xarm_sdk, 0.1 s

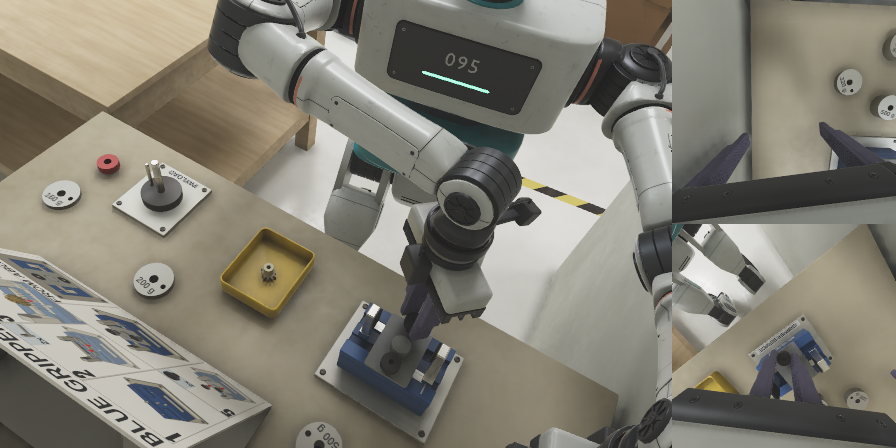R 452 55 95, 0 0 -100, 83 56 0, 25. L 626 241 99, 0 0 -100, 0 -100 0, 128. Camera 811 6 702, -60 -13 -79, -34 93 10
right.set_servo_cartesian([452.2, 55.4, 94.7, 179.8, 0.2, 124.2])
right.set_gripper_position(168)
left.set_servo_cartesian([625.6, 241.2, 98.8, 180.0, 0.1, 0.0])
left.set_gripper_position(850)

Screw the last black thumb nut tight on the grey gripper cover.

right.set_servo_cartesian([452.5, 54.9, 94.7, 179.8, 0.1, 115.1])
right.set_gripper_position(131)
left.set_servo_cartesian([625.7, 241.1, 98.9, 180.0, 0.1, 0.0])
